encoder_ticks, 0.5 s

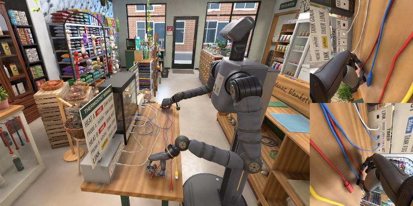R joints -11 48 -18 117 -10 -67 22, 437 -407 881, 10 -61 -78, 99 15 1, 2, tips 17 34 106, 19 58 107, 6 44 74, -10 40 66, -21 39 60. L joints -13 18 1 117 -6 -57 -22, 462 357 881, 22 58 -78, -93 35 0, 2, tips 17 -34 106, 19 -58 108, 7 -44 74, -10 -40 66, -21 -39 60. Torso joints 800. Base. Camera 388 901 1526, 10 -91 -41, -99 -11 0
1927,2594,1843,3382,1940,1289,2300,2,17,34,106,19,58,107,6,44,74,-10,40,66,-21,39,60,1905,2254,2054,3380,1976,1394,1802,2,17,-34,106,19,-58,108,7,-44,74,-10,-40,66,-21,-39,60,800,0,0,2048

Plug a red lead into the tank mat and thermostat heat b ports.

1926,2596,1843,3386,1943,1285,2299,0,20,55,95,23,40,96,6,44,68,-10,40,60,-20,40,55,1904,2254,2053,3379,1976,1391,1801,0,20,-54,94,22,-40,96,7,-44,68,-10,-41,61,-20,-39,55,799,0,0,2048
